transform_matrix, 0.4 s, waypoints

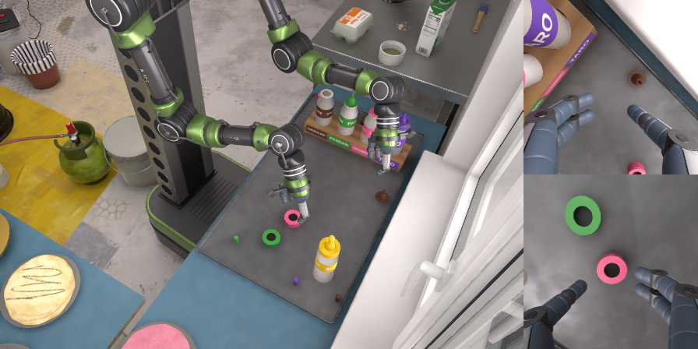R 549 -167 72, 0 0 -100, -87 50 0, 61, tips 0 -39 145, 12 39 147, -12 38 147. L 672 88 117, -1 0 -100, 68 -74 -1, 42, tips 0 30 146, 12 -29 147, -12 -28 146. Base. Camera 885 -777 1137, -36 49 -79, 81 59 -1
right matrix: -0.496 -0.868 -0.001 0.549 -0.868 0.496 0.002 -0.167 -0.001 0.002 -1.000 0.072; gripper: 0.061; thumb: 0.000 -0.039 0.145; index: 0.012 0.039 0.147; middle: -0.012 0.038 0.147
left matrix: 0.737 0.676 -0.011 0.672 0.676 -0.737 0.003 0.088 -0.006 -0.010 -1.000 0.117; gripper: 0.042; thumb: 0.000 0.030 0.146; index: 0.012 -0.029 0.147; middle: -0.012 -0.028 0.146
base: 0.000 0.000 0.000

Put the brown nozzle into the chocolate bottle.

right thumb: 0.000 -0.040 0.145; middle: -0.012 0.039 0.147
left matrix: 0.766 0.643 0.001 0.727 0.643 -0.766 0.001 0.063 0.002 0.000 -1.000 0.067; thumb: 0.000 0.031 0.146; index: 0.012 -0.030 0.147
